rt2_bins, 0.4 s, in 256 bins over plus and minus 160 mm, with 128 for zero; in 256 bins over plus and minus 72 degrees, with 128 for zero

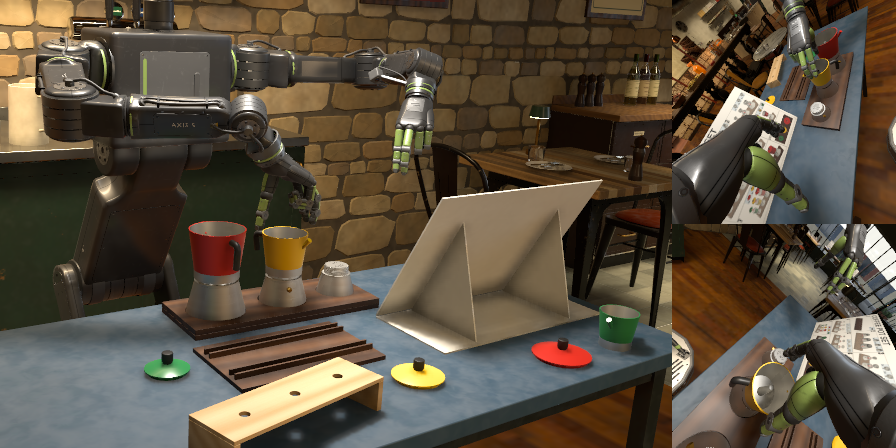R 489 25 173, 0 -1 -100, -6 100 -1, 96, tips 15 -12 123, 23 105 125, 7 106 125, -10 40 66, -21 39 59. L 451 351 252, 0 0 -100, -64 76 0, 96, tips 16 11 123, 23 -105 124, 6 -105 126, -10 -40 66, -22 -39 60. Base. Camera 1705 -847 567, -75 61 -26, 62 78 6

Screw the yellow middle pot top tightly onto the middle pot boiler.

0 128 128 112 128 128 190 0 128 128 128 128 128 128 128 128 128 128 128 128 128 128 128 128 128 128 128 128 128 0 128 128 128 128 128 128 128 128 128 128 128 128 128 128 128 128 128 128
